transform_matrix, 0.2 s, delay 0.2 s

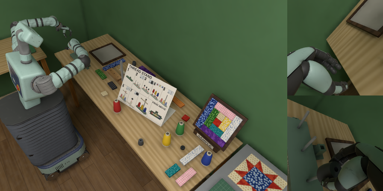R 523 192 119, 1 1 -100, 80 60 2, 28, tips 13 18 105, 20 59 105, 6 58 105. L 548 503 151, 0 0 -100, -100 1 0, 27, tips 13 -20 105, 20 -59 106, 5 -59 105. Base. Camera -64 -1386 1287, 43 54 -72, 78 -63 1
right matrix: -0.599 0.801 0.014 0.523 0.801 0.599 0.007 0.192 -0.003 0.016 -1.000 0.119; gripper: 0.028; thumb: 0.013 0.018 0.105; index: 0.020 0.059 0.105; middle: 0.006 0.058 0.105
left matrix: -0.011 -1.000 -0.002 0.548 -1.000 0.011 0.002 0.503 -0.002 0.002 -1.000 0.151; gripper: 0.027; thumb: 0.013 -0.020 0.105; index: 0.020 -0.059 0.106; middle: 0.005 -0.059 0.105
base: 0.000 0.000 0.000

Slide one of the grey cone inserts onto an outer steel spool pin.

right matrix: -0.599 0.801 0.014 0.523 0.801 0.599 0.007 0.192 -0.003 0.016 -1.000 0.105; gripper: 0.013; thumb: 0.015 0.033 0.101; index: 0.019 0.050 0.103; middle: 0.005 0.051 0.102
left matrix: -0.011 -1.000 -0.002 0.548 -1.000 0.011 0.001 0.503 -0.001 0.002 -1.000 0.151
